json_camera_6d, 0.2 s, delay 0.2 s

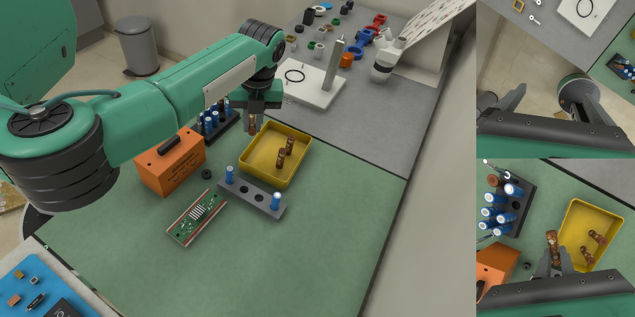R 33 -77 687, -3 63 78, 100 2 3, 17. L -37 -543 793, -3 63 78, -19 76 -62, 110. Camera 582, 3 -63 -78
{"right": {"position": [0.033, -0.077, 0.687], "rotation": [-0.005, -0.778, 0.628, 0.999, 0.017, 0.028], "gripper": 0.017}, "left": {"position": [-0.037, -0.543, 0.793], "rotation": [0.981, 0.168, -0.100, -0.193, 0.758, -0.623], "gripper": 0.110}}

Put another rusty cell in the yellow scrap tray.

{"right": {"position": [0.056, -0.038, 0.677], "rotation": [0.461, -0.677, 0.574, 0.887, 0.375, -0.270], "gripper": 0.008}, "left": {"position": [-0.037, -0.543, 0.793], "rotation": [0.981, 0.168, -0.100, -0.193, 0.758, -0.623], "gripper": 0.110}}
